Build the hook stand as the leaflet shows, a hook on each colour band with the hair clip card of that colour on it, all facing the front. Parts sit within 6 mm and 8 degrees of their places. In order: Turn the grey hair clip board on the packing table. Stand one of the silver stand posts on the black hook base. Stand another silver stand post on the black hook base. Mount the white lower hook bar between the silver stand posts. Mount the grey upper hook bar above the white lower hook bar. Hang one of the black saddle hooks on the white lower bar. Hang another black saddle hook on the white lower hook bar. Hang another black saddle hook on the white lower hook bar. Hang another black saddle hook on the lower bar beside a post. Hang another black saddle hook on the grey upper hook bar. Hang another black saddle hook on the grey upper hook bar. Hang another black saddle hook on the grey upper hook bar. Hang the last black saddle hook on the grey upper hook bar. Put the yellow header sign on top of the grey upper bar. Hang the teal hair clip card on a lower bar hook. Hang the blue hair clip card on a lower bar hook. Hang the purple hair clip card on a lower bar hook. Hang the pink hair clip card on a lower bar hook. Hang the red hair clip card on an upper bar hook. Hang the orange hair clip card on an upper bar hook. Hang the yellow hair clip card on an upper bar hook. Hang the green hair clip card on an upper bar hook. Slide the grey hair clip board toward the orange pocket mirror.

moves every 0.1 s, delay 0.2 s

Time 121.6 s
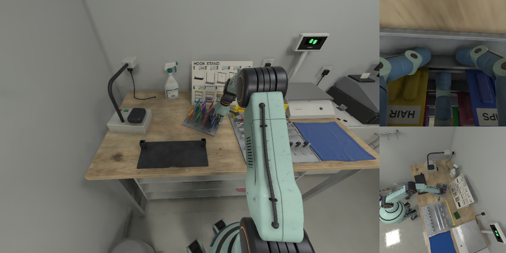C545 R542652413480598507420488441025t500476647i521513647m489507646e546547333

hold
hold
Rt500489499i507503499m494503499
Rt500491498
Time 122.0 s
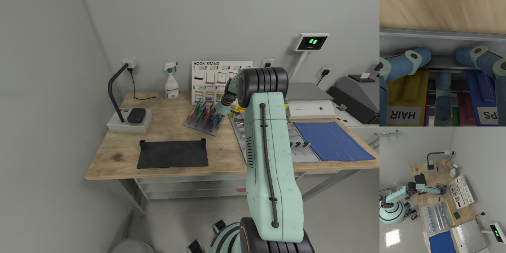C545 R543652413480598507421488439025t500476647i521513647m489507646e547548333

Rt500492498m494503499
Rt500494500m494503499
Rt500499501m492505500
Rm491505502
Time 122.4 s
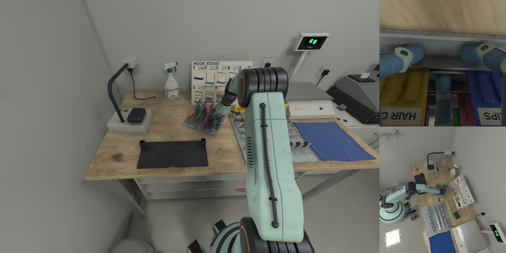C545 R543652413480598507421488439040t500467645i527516646m484510645e547548333

Rt500503501m492505502
Rt500503501
hold
Rt500503500
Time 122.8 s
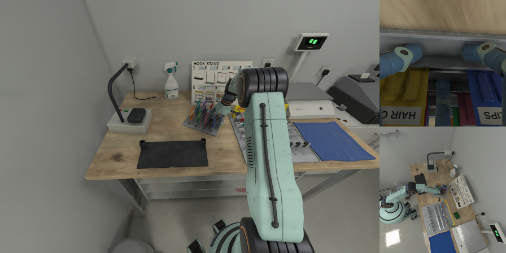C545 R543652413480598507421489439048t500467646i528516646m474515646e547548333

Rm499500500
hold
Rt500500499
Rt500498499
hold
Rt500499500
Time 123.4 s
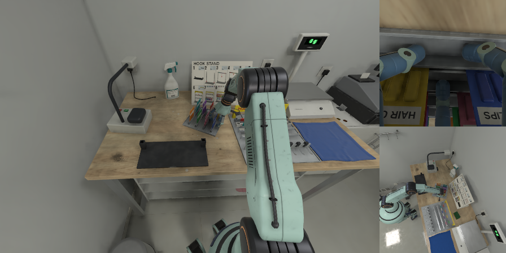C545 R543652413480598507421489439047t500469646i528516646m472516646e547548333

hold
hold
hold
Rt500498500i502501500m498501500
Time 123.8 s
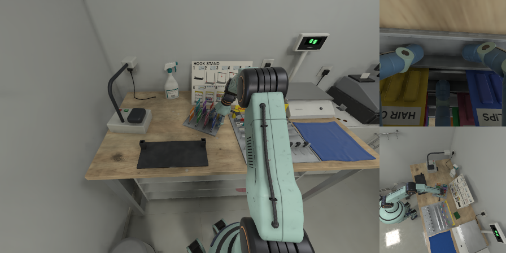C545 R543652413480598507421489439048t500468646i528516646m472516646e547548333

R501495500t500496500i504502500m496502500
R502488499500501500500
R504478497500502500500
R505471496500502500500
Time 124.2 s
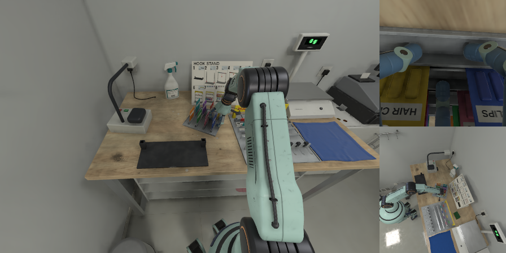C545 R543651413480598507421489439054t500465646i530517646m470517646e547547332

R506465496500502500500
R507463494500503500500
R509467490499503500500
R512470485499502500500
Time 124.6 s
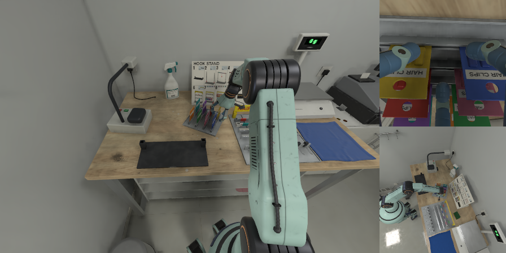C545 R546635411481598509419489443057t500464646i532518646m469518647e548539326

R516477478498501500500
R520481473498501500500
R524487469498501500500
R528493469497500499500
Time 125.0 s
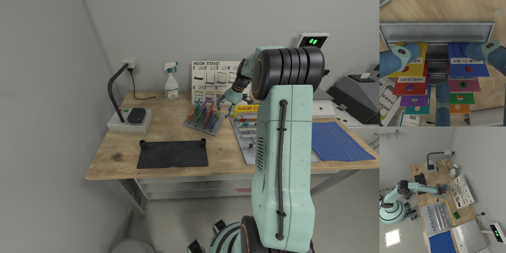C545 R552625403481598508418488445057t500464646i532518646m469518647e549533320

R532500473497500498500
R535505479498500498500
R538511483498500497500
R541516487498501495500
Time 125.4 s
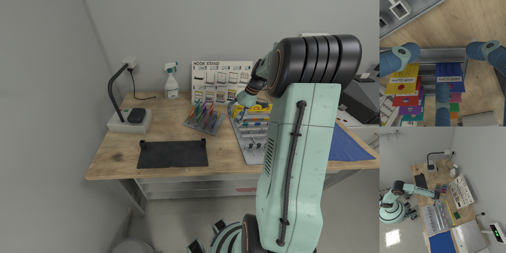C545 R565623391482598505417488446057t500464646i532518646m469518647e552526312

R544520491498501494500
R546523493498500494500
R546523494498500494500
R545523494498500493500
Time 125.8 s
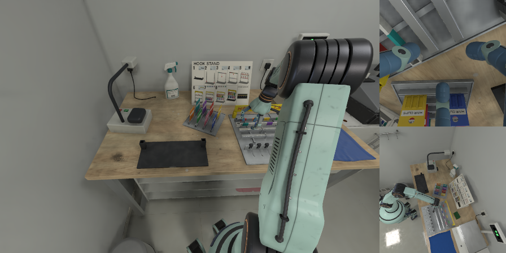C545 R586632385489599502416492447057t500464646i532518646m469518647e560529314

R540521494499500494500
R534518495499500495500
R524512497499500496500
R514507499
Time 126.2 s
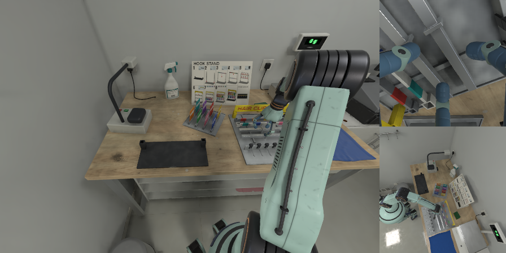C545 R604641383497600500416497446057t500464646i532518646m469518647e567534318

R506503499
hold
hold
hold
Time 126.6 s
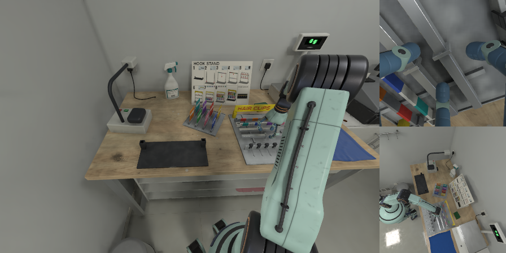C545 R609643382499600500416499447057t500464646i532518646m469518647e569535318

R500504500
R500509501
R500515501
R500518501
R500516500
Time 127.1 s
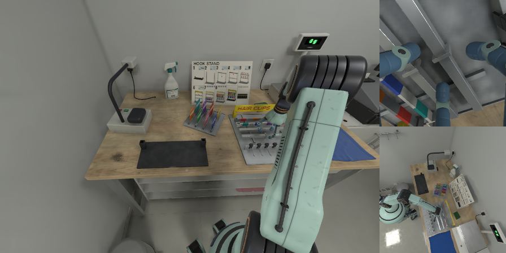C545 R608645382499600500416499446057t500464646i532518646m469518647e570536319

R500511500
R500505500
hold
hold
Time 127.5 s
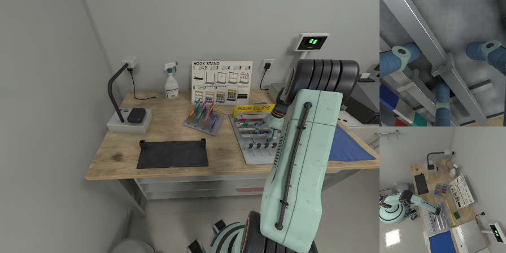C545 R608651382499600500416499446057t500464646i532518646m469518647e571539321

R500500500t500509500i491495500m509495500
Ri493496502
Ri491495501m507496500
Rt500504500i489494499
Ri488493498
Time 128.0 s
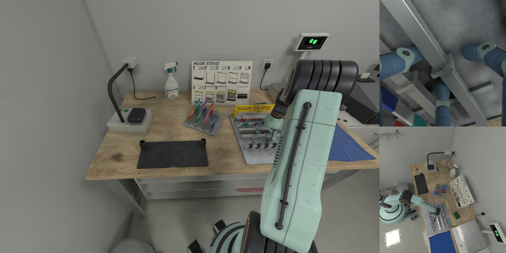C545 R608652382499600500416499447042t500472646i526515647m475514647e571539322

Rt500501500i488493497
Ri488493496
Rt500500501i487493495m501500500
Rt500501501m503501500
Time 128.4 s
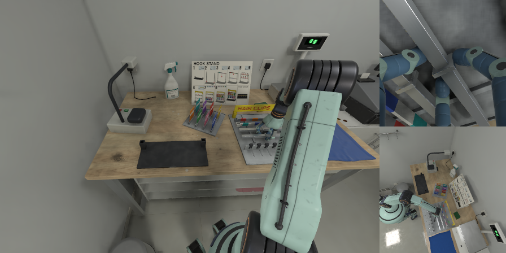C545 R608652382499600500416499446033t500473646i518510647m476513647e571539322

Rt500502500m505502499
Rt500504499m507504499
Rt500505498m508505498
R500500500
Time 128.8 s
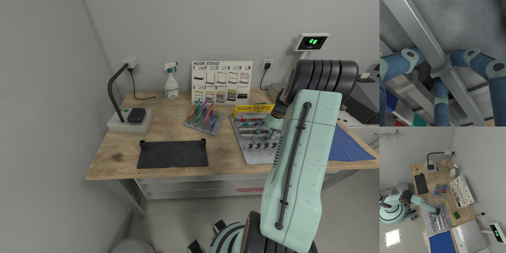C545 R608652382499600500416499446033t500472648i516509647m475512647e571539322

R500497500
R499492500
R498485500500499499500
R495479499500499498500
